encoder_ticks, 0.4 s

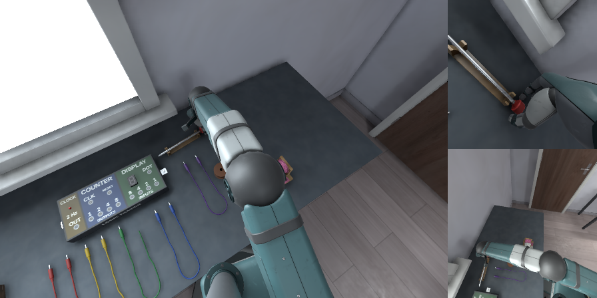R joints -93 64 57 38 -18, 19 694 23, 20 -24 -95, -30 91 -29, 24, tips 15 20 124, 16 73 126, 6 44 74. Torso joints 604. Base. Head 72 63. Camera -40 233 735, 14 43 -89, 95 -32 0
989,2773,2694,2486,1844,24,15,20,124,16,73,126,6,44,74,604,0,0,2048,2863,2766

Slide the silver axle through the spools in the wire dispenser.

989,2776,2692,2487,1844,6,15,32,124,16,60,126,6,43,74,604,0,0,2048,2862,2766
